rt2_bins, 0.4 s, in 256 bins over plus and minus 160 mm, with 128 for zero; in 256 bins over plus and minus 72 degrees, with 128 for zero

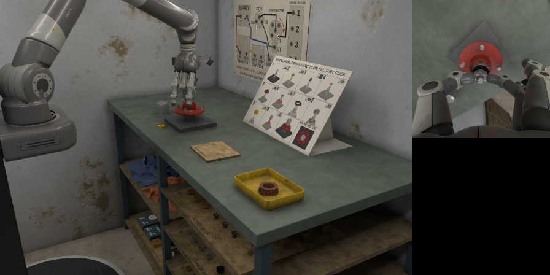R 651 126 123, 0 0 -100, -73 -69 0, 21, tips 0 -25 157, 30 95 176, 0 20 160, -30 95 177. Base. Camera -48 -1168 484, 48 80 -35, 85 -52 -1

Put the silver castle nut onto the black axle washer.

0 128 128 129 128 128 123 244 128 128 128 128 128 128 128 128 128 128 128 128 128 128 128
